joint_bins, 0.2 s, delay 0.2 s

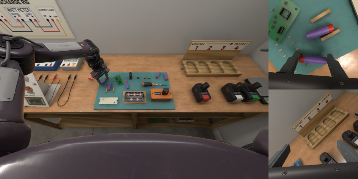R joints 149 -5 96 130 73 -8 4, 401 -517 1286, 80 -21 -56, -49 -77 -41, 110. L joints 95 26 -129 66 -57 24 -171, 578 229 927, -5 -8 -100, -82 57 0, 64. Torso joints 832. Base. Head 0 58. Camera 126 -1 1528, 53 0 -85, 0 -100 0

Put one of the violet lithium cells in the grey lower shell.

128 128 128 128 128 128 128 255 131 140 145 149 124 130 152 135 128 128 128 128 128 128
